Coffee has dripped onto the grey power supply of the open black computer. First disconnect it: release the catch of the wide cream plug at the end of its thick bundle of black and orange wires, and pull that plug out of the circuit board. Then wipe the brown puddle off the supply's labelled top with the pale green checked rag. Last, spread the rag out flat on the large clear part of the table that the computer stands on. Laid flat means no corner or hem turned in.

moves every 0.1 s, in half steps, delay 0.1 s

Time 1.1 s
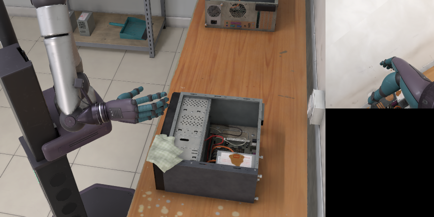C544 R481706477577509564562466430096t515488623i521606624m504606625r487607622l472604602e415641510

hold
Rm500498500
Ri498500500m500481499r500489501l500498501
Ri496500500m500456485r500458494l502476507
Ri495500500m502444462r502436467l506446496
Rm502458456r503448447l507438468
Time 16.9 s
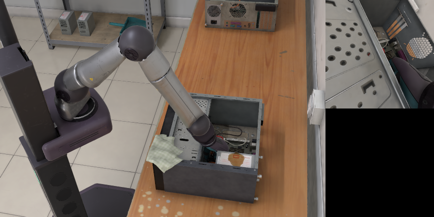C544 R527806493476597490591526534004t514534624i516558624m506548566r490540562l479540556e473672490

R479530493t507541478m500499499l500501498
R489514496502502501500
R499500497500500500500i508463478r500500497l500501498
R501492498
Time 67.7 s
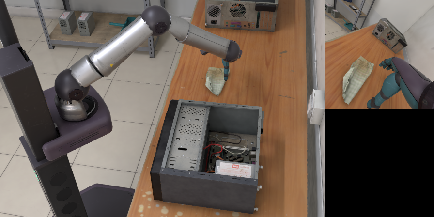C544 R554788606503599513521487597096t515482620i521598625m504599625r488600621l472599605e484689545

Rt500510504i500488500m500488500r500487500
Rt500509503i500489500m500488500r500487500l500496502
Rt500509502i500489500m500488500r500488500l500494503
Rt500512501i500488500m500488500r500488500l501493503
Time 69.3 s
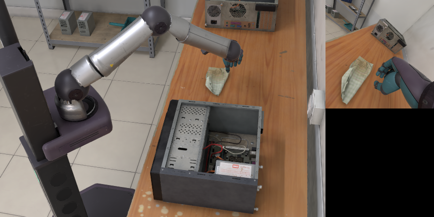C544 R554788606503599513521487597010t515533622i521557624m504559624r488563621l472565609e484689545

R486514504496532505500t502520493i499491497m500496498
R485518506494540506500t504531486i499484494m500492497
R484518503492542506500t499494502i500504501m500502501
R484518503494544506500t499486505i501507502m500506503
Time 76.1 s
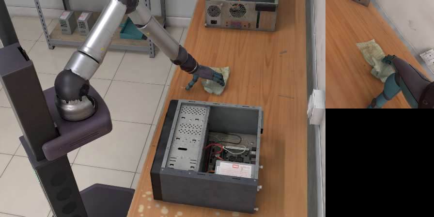C544 R528812605500600500597500524096t515470612i521623613m504622615r487624610l471619590e456688580

R548418476502506494500i500488508m500488508r500488508l501491508
R565420470503508492500t500508504i500488506m500488505r500487506l500489508
R571424465501510490500t500504502i500489505m500488503r500488504l500489507e478504514
R574424464501510490500t500504502i500489503m500489501r500489502l500488507e482508515
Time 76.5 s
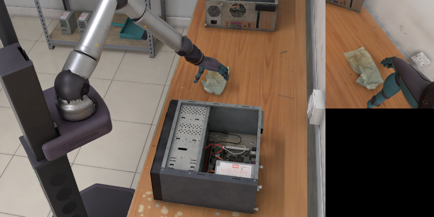C544 R537798602503600501598496520096t515481619i521607623m504607624r487608620l472606601e449684582

R565434470501510490500t500506504i500492502m500487501r500487500l500489505e490510511
R543456479t500510504i500486500m500487500r500488500l500489504e498506506
R519480488t500511503i500487500m500488500r500488500l500490503e499504504
Rt500514502i500489500m500488500r500487500l500486501
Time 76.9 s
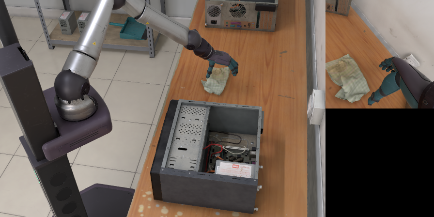C544 R547788597508600501599492515087t515489623i521592625m504591625r487592621l473590609e446685584

Rt500512501i500488500m500488500r500488500l500487500
Ri500488500m500488500r500488500l500489500
Rt500506499i500488500m500488500r500488500l500489500
Rt500508499i500488500m500488500r500488500l500488500
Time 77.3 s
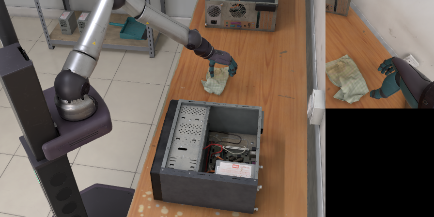C544 R547788597509600501598491515059t515503625i521577625m504576625r487577622l473575609e446685584

Rt500509499i500488500m500488500r500488500l500495500
Rt500511500i500489500m500495500r500495500l500496500
Rt500513500i500495500m500495500r500495500l500498500
Rt500513500i500497500
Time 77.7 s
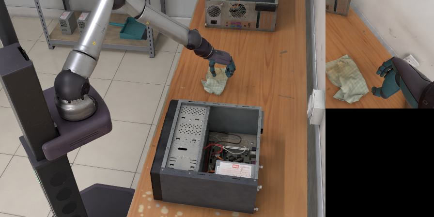C544 R547788597509600501598491515037t515512624i521565626m504564625r487565622l472567609e446685584

Rt500513500
Rt500504499i500497499
Rt501515496i500491497m500496498
R499500497t500505500i501498500m500497500r500497500l500497500
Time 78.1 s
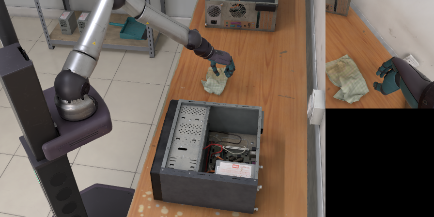C544 R547788597509600501598491515020t515527624i520561625m504562625r487563622l472565609e446685584

R494510500499488504500t500502501m500498500
R489520502497476508500t499499502
R485528506497464509500i499500500
R483528507497462509500t501512497i499494498m500497499
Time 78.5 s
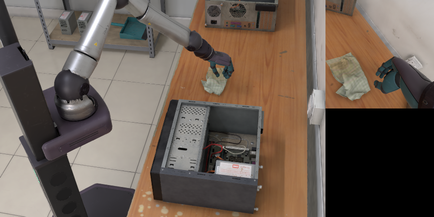C544 R546790598506600500597494523013t515531624i521559625m504559625r487560622l472562609e450683580

R482528509495460509500t500502500i499500500m499500500
R480528510495460509500t501508498i500497499m500498499
R482530509496460511500t499496501i501503501m500502500
R480530508496460511500m500501501
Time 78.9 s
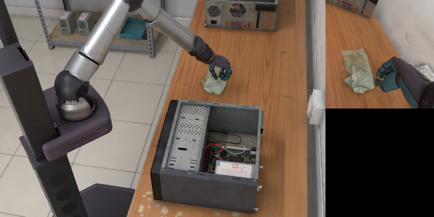C544 R543796599501600498589500545004t516538623i520557624m504558624r487560622l472562609e462678567

R481532506496460511500
R482532509497460509500t500498501
R485542507497466509500
R488550504497474508500
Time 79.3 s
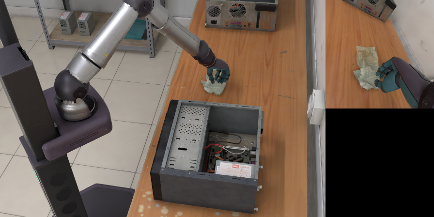C544 R540801601496600495578506562010t515534624i521559625m504559626r487560622l472562609e470680560

R491552501
R496548499
R498532499
hold
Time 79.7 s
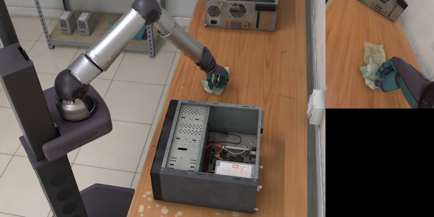C544 R538810601493599493570510571010t515534624i521559625m504559626r487560622l472562609e476686558

hold
Ri500501501m500501500
Ri500502501
Rt500497500i499506501m500505500r500504500l500504500
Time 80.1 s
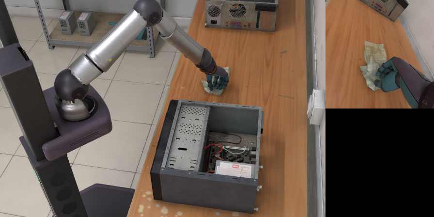C544 R538811602493600493570510571009t515534624i521558625m504558625r487560622l472562609e477687557

R496502494503500499500i499507500
R492502491503500497500t500496500i500509500m500505500r500504500l500504500
R491502489506500496500t500495500i500511501m500506501r500504500l500504500
R489502488506500494500t500495500i500510501m500507501r500504500l500504500
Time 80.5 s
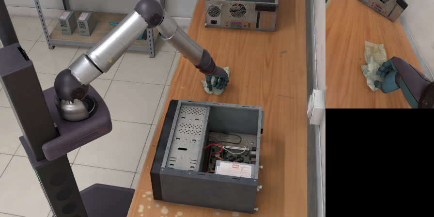C544 R538811601494600494570508571017t515531624i521563625m504563625r487564622l472566609e479687554

R489502488t500494500i500512501m500509501r500506500l500506500
R489502488504500495500i500510500m501509500
R491502490504500495500t500494500i500512500m501511500r500506500l500506500
R491502490t500495500m501509500r500505500l500505500
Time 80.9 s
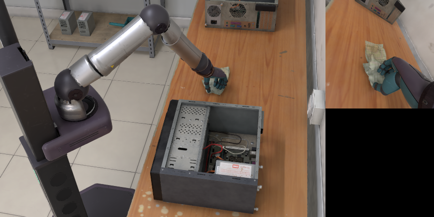C544 R537811600498600497570503571033t515525624i520574625m504572625r487570622l472572609e483687544

R491500490503500497500t500493500i501510500m500510500r500506500l500506500
R491500490t500493500i501508500m500509500r500506500l500506500
R491500490t500493500i501508500m499509500r500506500l500506500
R491500490t500493500i500507500m499508500r500507500l500507500
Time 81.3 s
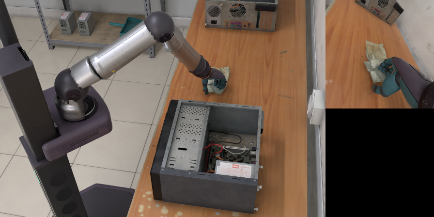C544 R535811598500600499570501571052t514517624i521585625m505583625r487577622l472579609e487688535

R490500492t501494500i500501500m499506500r500506500l501505500
R491500490502500501500t501493500m500507499r500507500l501506500e508506475
R492500491m500505500l501502500e508508475
R492500491t500493500i500502500m500506500r500506500l500503499e507506479
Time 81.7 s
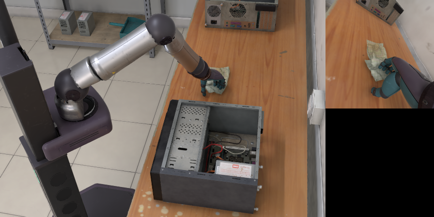C544 R534811597500600499570501571064t515510625i521588625m504590624r487584622l473586610e488688532

R492500491m500501501r500505500l500505499e503502486
R490500492m500499501e502502488
Rm500497501
Rm500496501l500500501
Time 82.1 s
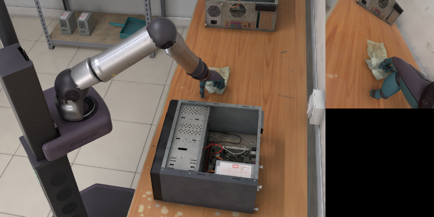C544 R533811596500600500570500571074t515504625i521590625m504595625r487591622l473592608e489689528

Rm500495501l500500501
hold
Rm501496500
hold
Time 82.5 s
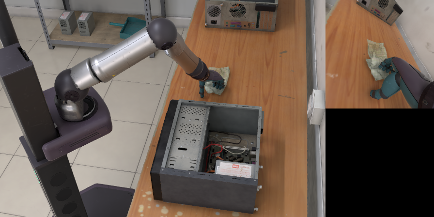C544 R533811596500600500570500571072t515503625i521590625m504591626r487591622l473591608e489689527

R498496499t500495500i500505500m501503500r500505500l500505498
R500476506m500505500
R501460522m500506500
R507462549
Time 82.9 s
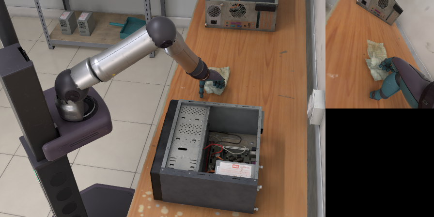C544 R533810596499600500570500571080t515499625i521594625m505593625r487595622l473596606e488688528

R511476572m499501500
R514490587501498498500
R516494590
R511506578
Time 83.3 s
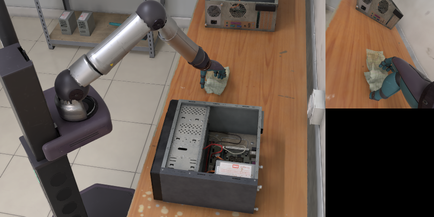C544 R535806606499600500570500571082t515498624i521595625m504596625r487596622l473596606e481684545

R509520560
R505532534501500498500
R502534513
R500524500
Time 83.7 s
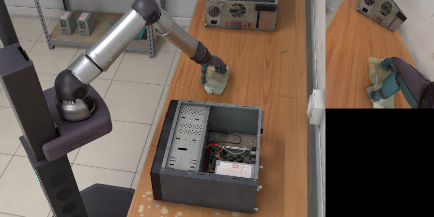C544 R537809618500600500569500572082t515498625i521595625m504595625r487596622l473596606e475689561

hold
hold
R499502497m501500500
hold
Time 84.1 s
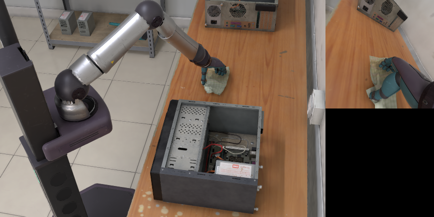C544 R537811618501600500570499572082t515498624i521595625m503595625r487596622l473596606e478691559

Rt500496500i500504500m501504500r500503500l500503499
R496502494m501505501
R492502491t500492499i500506500m500509500r500506500l500504498
R491502489t500494499m500508500
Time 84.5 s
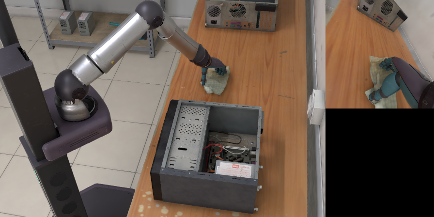C544 R537811618501600501570499572089t515495624i521599625m504598625r487598622l472599605e478691559

R491504490t500493498i500506499m500511499r500507500l500504498
R491504490t500497499m500509500
R491504490t500496499i500506498m500510498r500507498l500504497
R489506488l500504497
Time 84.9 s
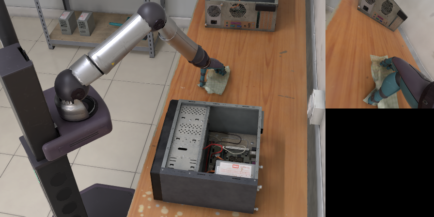C544 R536812617501600501570499572096t515488623i522605624m504610625r487606622l472603603e480691555

R491506489t501494497i500506497m500508496r500507497l500504497
R491506489t501495496
R491506489500498500500t501492495i500506496m499506495r500506496l498511492
R494506487t500491494i500505497m499504496
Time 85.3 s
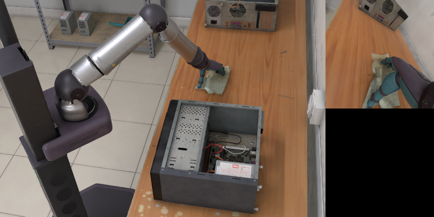C544 R534813616501600500570499572096t515481619i522612621m504619621r487613619l473604602e482691553

R494506487502496501500t499492494i499504497m499501497l499506496
R493506489t499490492i499505496m500500498r501505497l500506495
R493506489500496500500t500494496i499508494m500502497r501508495l500506495
R492506491t500498499i500508494
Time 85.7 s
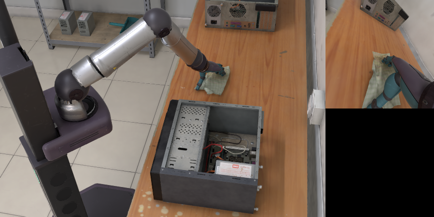C544 R533814614501600501568499573096t515472614i521617617m503621617r487617616l472611598e485692547

R492506491t500498498i500507494m501506494r500507494l498508493
R491506490t500499499i500504497m501505495
R492506491m501504496l499505495
Rm500501500l499504496
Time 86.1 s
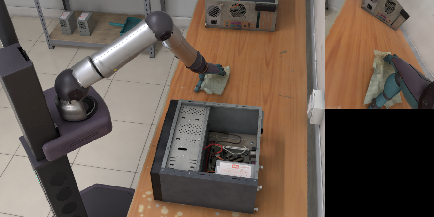C544 R532815613501600500568499574096t515467610i521626610m504627610r488626608l471619590e486693545

R498500495m500499501
hold
Rt500500499m500498501
hold
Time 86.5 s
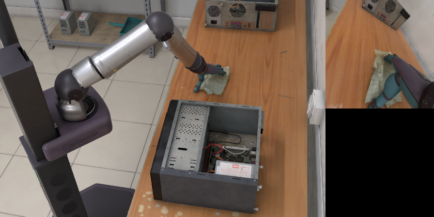C544 R532815612501600500568499574096t515467610i521626610m504628611r488627608l470622587e487694544

R499494497500504500500t501500500m499498502e501500498
R499478497500510500500e492484504
R496464499501520498500t500505504i500490507m500491507r500492506l502492508e482470509
R496462499501530496500t500510508i500487510m500487509r500488509l502489510
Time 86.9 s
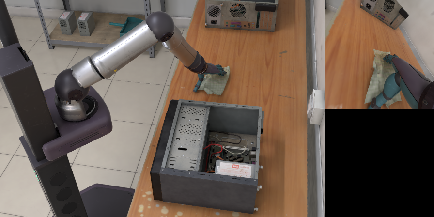C544 R532814612501600500570499571096t516467610i521626610m504626612r488627608l470622587e487693543

R494474498501538496500t500512508i500487509m500487509r500489509l501489510
R496482499502542494500i500487508m500488507r500489508l500489509
R496488499502544494500i500486506m500488505r500488506l500490507
R496490499502544494500t500503501i500486504m500488503r500486504l500491506
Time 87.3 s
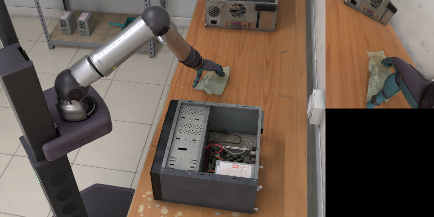C544 R531809612503600501582497557096t515478618i521612621m504612622r488614618l472610598e484689545

R497490497502546494500t500504502i500488502m500489501r500487501l500491505
R494490498499544496500t500508504i500488500m500487500r500488500
R494490498499544496500t500508504i500487500m500487500r500489500l501491504
R496492499499544496500t500510504i500488500m500487501r500488500l501492503
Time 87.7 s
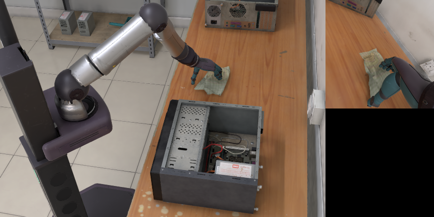C544 R531808612506600500595494530093t515485621i521593625m504595625r488596621l472597606e482688549

R497492497502544494500t500510502i500487500m500488500r500488500l501491503
R496492499502544494500t500508501i500487500m500488500r500488500l500488501
R496492499502544494500t500513500i500488500m500488500r500488500l500487500
R496492499500546494500t500512500i500488500m500488500r500488500l500489500
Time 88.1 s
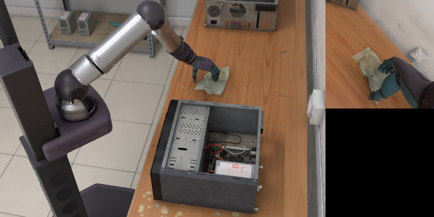C544 R531806612509600499599491505066t515497624i521576625m504579625r488581622l473583609e480689554

R499494497499546496500t500512500i500488500m500488500r500488500l500488500
R497494497499544496500t500512500i500488500m500488500r500488500l500487500
R497494497501540496500t500512500i500489500m500488500r500488500l500489500
R497494497501526496500t500512500i500495500m500495500r500492500l500489500
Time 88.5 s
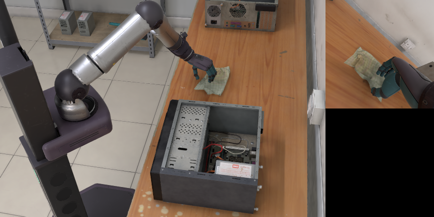C544 R531806612512599497597488478036t515512625i521562625m504564625r488566622l473568609e478692559

Rt500512500i500496500m500495500r500495500l500495500
Rt500513500m500497500r500497500l500496500
Rt500513500
Rt500508500
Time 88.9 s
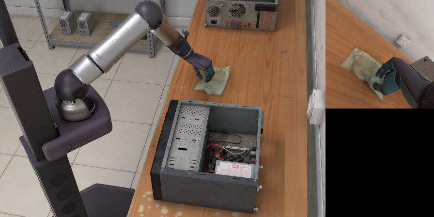C544 R530805612513599496595487470015t515527625i521557626m504558626r488559622l472560609e478693561

Rt501513496i500493497m500496498r500499500
R501506498t500505498i500498499m500499499
R501522498t501517494i500492497m500496498
R499534497t502524489i499489495m501494497
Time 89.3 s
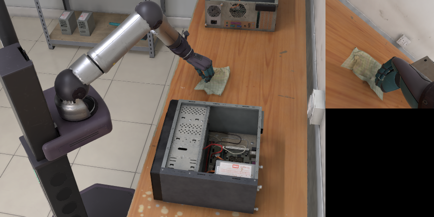C544 R530806612513599496595487470000t516539622i521553624m504555624r488557622l472560609e478693561

R499536497t503528486i499486493m501492496
R499528497t500491503i500504501m500504502
R499514497500500500500t501496502i501498500m500502502r500493500l500493500
Rt500491504i501503501m499505502r499500500l500499500
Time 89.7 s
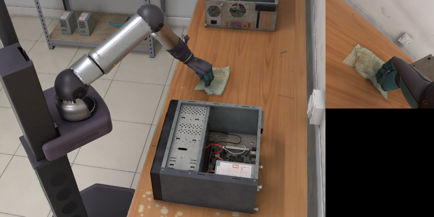C544 R530811612513599496595487470000t515544621i520554624m504553624r488557622l472560609e479697563

Rr500501500l500501500
Rt500494503
R498502499t500493503
Rt500489502i500504500m500504500r500504500l500504500
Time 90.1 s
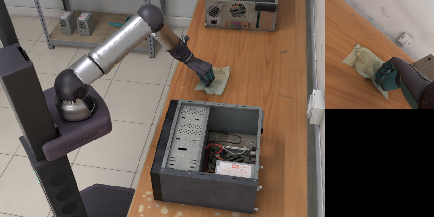C544 R531811612513599496595487470001t515541623i521557625m504557625r488557622l472559609e479698563

R501502498t500487502
R503502497t500484502i500505500m500505500r500506500l500505500
R506502496501500504500t500483502i500504501m500504501r500505500l500504500
R508504494502500507500t500482501i500506500m500505500r500506500l500506500
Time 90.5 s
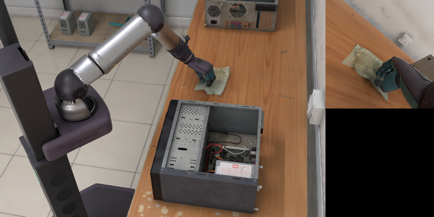C544 R531811612513599496594487470012t515534624i521561625m504561625r488562622l472564609e479698563

R508504494503500510500t501482500i500505500m500505500r500505500l500505500
R508506494t501484500i500505500m500505500r500504500l500505500
R506504494502500505500t501484500i500506500m500506500r500505500l500505500
R506504494501500504500t500485500i500508500m500508500r500507500l500507500
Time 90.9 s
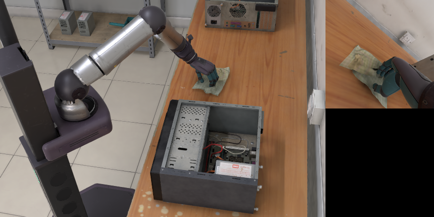C544 R533811611509600497595491470032t515520624i521567625m504567625r487568622l472570609e480698561

R508504494501500504500t500487500
R508504496t500487499i500507500m500507500r500507500l500507500
R508504496501500503500t500491500
R506504496t500491500i500507500m500507500r500507500l501507500
